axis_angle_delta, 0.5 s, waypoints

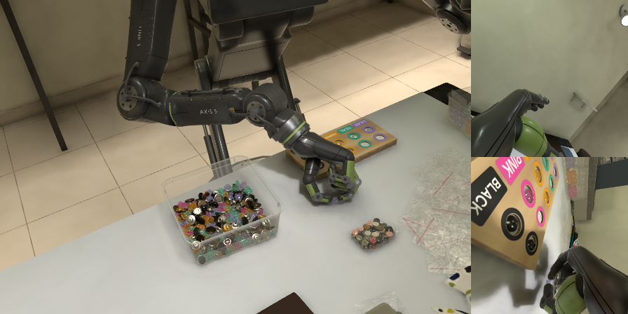R 535 -33 8, 67 -10 -73, 16 99 0, 1, tips 18 34 106, 19 57 108, 6 44 65, -10 42 57, -22 41 52. L 544 132 390, 38 -92 -11, -91 -35 -22, 96, tips 15 12 123, 21 -106 124, 4 -106 125, -13 -107 122, -28 -104 102. Camera 1066 -311 602, -77 15 -62, 26 96 -9

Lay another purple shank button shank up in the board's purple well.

right position: -0.4 -0.1 1.3; rotation: 0.32 0.81 -0.50 32.2; gripper: 0.0; thumb: 0.0 0.2 -0.1; index: 0.1 -0.4 -0.1; middle: 0.0 0.0 0.3; ring: 0.0 0.0 0.3; little: 0.1 -0.1 0.2
left position: 0.0 0.0 0.0; rotation: 0.55 -0.82 0.18 0.1
